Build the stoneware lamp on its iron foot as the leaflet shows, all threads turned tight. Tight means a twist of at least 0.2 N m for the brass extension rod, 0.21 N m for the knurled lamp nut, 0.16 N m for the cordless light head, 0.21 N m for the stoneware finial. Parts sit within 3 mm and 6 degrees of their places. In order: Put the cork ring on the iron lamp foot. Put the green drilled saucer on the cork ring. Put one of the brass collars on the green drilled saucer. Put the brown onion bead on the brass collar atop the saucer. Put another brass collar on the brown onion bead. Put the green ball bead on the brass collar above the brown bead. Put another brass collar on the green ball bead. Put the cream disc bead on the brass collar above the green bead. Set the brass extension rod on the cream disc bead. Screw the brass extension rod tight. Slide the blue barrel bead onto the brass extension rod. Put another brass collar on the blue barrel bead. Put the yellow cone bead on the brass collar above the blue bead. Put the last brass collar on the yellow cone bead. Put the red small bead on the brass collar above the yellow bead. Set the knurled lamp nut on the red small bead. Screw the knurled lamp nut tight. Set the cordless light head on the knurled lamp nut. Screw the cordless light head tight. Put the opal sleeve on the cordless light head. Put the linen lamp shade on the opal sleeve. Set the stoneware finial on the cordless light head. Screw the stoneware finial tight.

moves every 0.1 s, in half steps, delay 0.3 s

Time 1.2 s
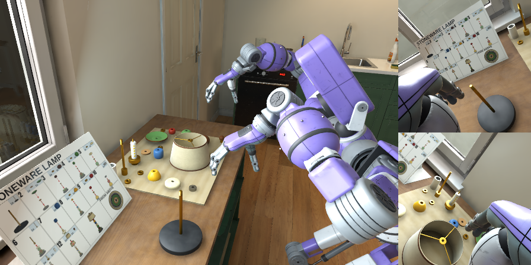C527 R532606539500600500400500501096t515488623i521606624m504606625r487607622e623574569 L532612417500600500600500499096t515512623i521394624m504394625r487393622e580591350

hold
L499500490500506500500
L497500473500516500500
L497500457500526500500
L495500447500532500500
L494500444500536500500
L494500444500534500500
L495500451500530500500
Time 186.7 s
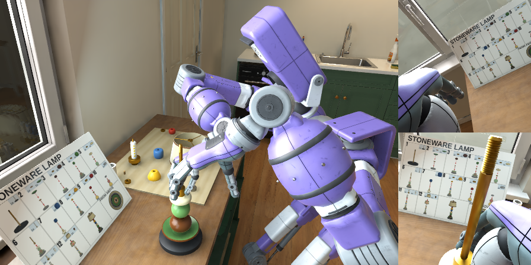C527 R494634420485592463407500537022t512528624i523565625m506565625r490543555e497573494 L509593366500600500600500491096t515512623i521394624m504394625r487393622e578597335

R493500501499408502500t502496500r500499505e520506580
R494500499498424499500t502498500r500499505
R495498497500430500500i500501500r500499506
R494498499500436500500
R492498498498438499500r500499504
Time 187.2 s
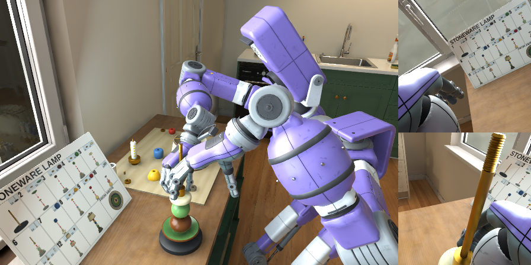C527 R494634421520592467414500449032t514523624i523570625m506570625r490542560e500575522 L509593366500600500600500491096t515512623i521394624m504394625r487393622e578597335

R494498494498440499500e485556494
R497500494499436502500e479584479
R497502496502422501500e477592455
R498502495500410500500
R500500491498398499500
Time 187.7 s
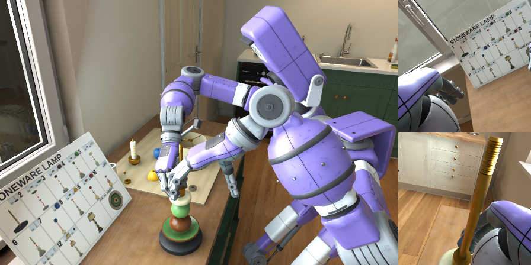C527 R493634420535592484458500409033t515523624i523570625m506571625r490540566e499581525 L509593366500600500600500491096t515512623i521394624m504394625r487393622e578597335

R502500492500398500500
R503500495500432500500
R503500499500474500500
R501500503
hold
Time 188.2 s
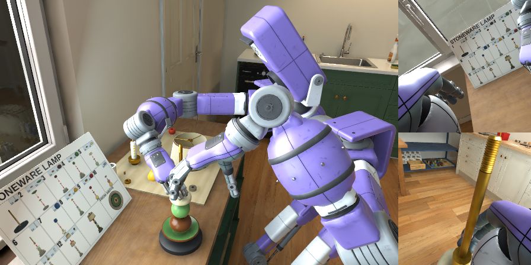C527 R493634420536592515540499408033t515523624i523570625m506571625r490540566e494597502 L509593366500600500600500491096t515512623i521394624m504394625r487393622e578597335

hold
hold
hold
Rt500505500i500497500m500495500
hold
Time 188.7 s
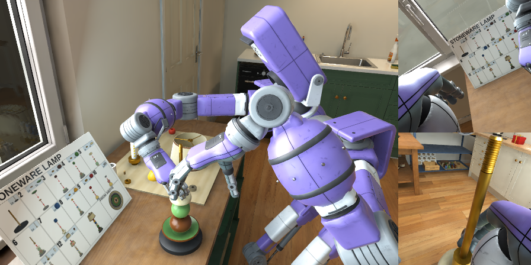C527 R493634420535592517545499411033t515523624i523570625m506571625r490540566e494598498 L509593366500600500600500491096t515512623i521394624m504394625r487393622e578597335

Rt500505500i500497500m500495500
Rt500504500i500497500m500495500
Rt500504500i500497500m500495500
Rt500499500i500497501m500499500
Ri500497501
Ri500495500m500500499
Rt501506499i500497499m500497499
